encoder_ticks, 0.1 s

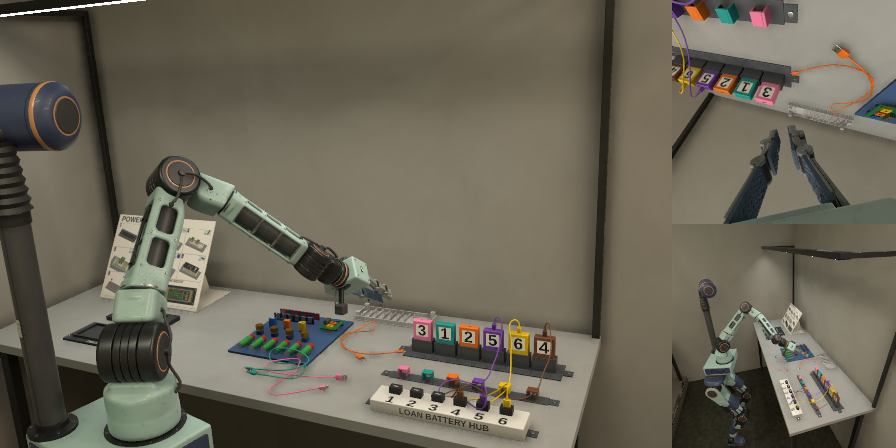R joints -36 41 -52 112 -44 -30 -152, 711 -49 1028, 83 -5 -55, -28 83 -49, 17. Torso joints 361. Base. Camera -566 -1004 1644, 73 63 -26, 64 -77 -6
1636,2511,1454,3328,1548,1709,322,17,361,0,0,2048

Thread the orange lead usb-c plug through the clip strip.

1561,2552,1435,3353,1782,1750,374,18,361,0,0,2048
